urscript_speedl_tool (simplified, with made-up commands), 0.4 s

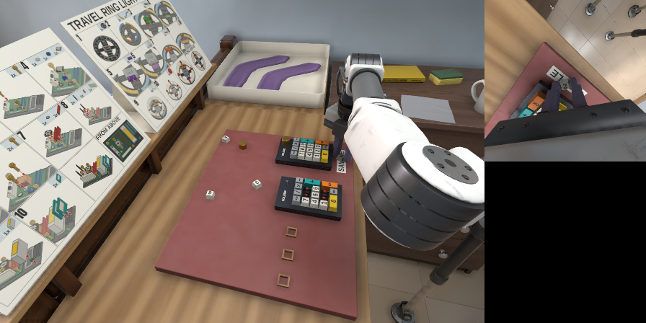R 232 482 550, 0 100 -1, 64 -1 -77, 21. Camera 1387, -4 67 74, 100 6 0

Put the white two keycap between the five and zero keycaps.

speedl(in_tool([-0.001, -0.001, 0.002, 0.00, 0.00, 0.00]), a=5)
rq_move(255)
